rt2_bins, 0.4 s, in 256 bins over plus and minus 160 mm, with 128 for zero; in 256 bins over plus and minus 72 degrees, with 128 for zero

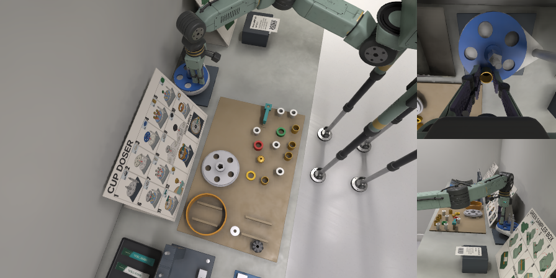R 808 192 103, 0 0 -100, 4 -100 0, 24. Base. Camera 537 753 961, 17 -35 -92, -95 -29 -7

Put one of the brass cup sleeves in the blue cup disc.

0 128 128 125 128 128 128 224 128 128 128
